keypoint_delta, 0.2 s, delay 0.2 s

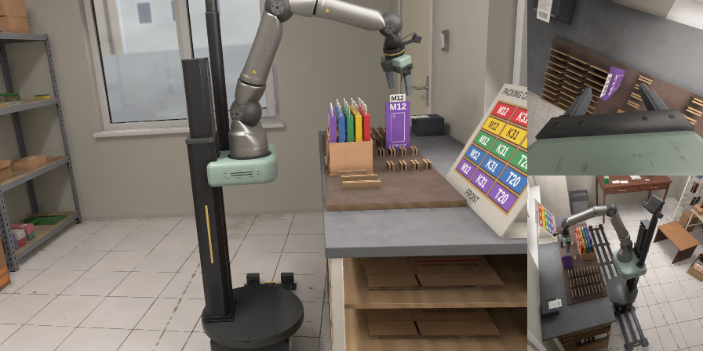R 460 153 1633, 22 93 28, 36 19 -92, 86. Base. Camera 1251, -2 25 97, 100 7 0

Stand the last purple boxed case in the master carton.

R512492534503521465450503458 B500500500
